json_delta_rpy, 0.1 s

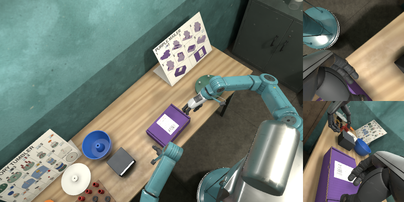R 491 -121 964, 9 16 -98, 47 87 19, 30, tips 15 24 124, 21 69 125, 4 70 126. L 495 168 962, 83 1 -56, 56 1 83, 36, tips 15 -22 124, 21 -72 125, 4 -72 126. Base. Camera 240 305 2067, 38 -27 -89, -74 -66 -11

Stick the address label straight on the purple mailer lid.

{"right": {"position": {"x": -3.4, "y": -12.9, "z": 4.2}, "rotation": {"roll": 1.0, "pitch": -0.5, "yaw": -0.9}}}
